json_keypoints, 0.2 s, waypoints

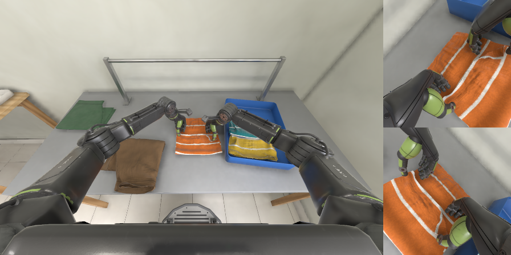R 525 -110 36, -31 1 -95, 91 31 -29, 58, tips 15 11 124, 21 84 126, 4 84 125, -13 84 122, -28 86 110. L 547 62 33, -40 1 -92, -86 35 38, 35, tips 15 -22 124, 21 -72 126, 4 -72 126, -13 -73 122, -28 -75 109. Base. Head 0 52. Camera 100 -1 653, 61 0 -79, 0 -100 0
{"right": {"points": [562.2, -111.1, 150.0, 490.0, -121.8, 47.1, 560.7, -97.4, 24.6], "thumb": [14.8, 10.6, 124.5], "index": [20.9, 83.7, 125.6], "middle": [4.0, 83.7, 125.3], "ring": [-12.7, 84.4, 122.0], "little": [-27.5, 86.0, 109.9]}, "left": {"points": [595.0, 61.4, 142.6, 523.0, 71.7, 43.2, 570.4, 52.4, 22.3], "thumb": [14.7, -21.8, 124.3], "index": [21.2, -72.1, 125.5], "middle": [4.1, -72.1, 125.6], "ring": [-12.7, -72.6, 121.6], "little": [-27.6, -74.6, 109.3]}, "base": [0.0, 0.0, 0.000], "head": [0.000, 0.908]}

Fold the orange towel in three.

{"right": {"points": [554.6, -109.5, 151.9, 483.6, -121.5, 46.2, 565.8, -95.4, 25.2], "thumb": [14.8, 4.6, 124.4], "index": [20.9, 89.1, 125.6], "middle": [3.9, 89.2, 125.3], "ring": [-12.7, 89.9, 122.0], "little": [-27.7, 91.7, 108.9]}, "left": {"points": [594.6, 61.2, 146.8, 523.7, 71.9, 46.3, 573.6, 51.8, 25.6], "thumb": [14.8, -21.0, 124.3], "index": [21.2, -73.4, 125.5], "middle": [4.1, -73.5, 125.6], "ring": [-12.7, -74.1, 121.6], "little": [-27.6, -75.4, 109.3]}}
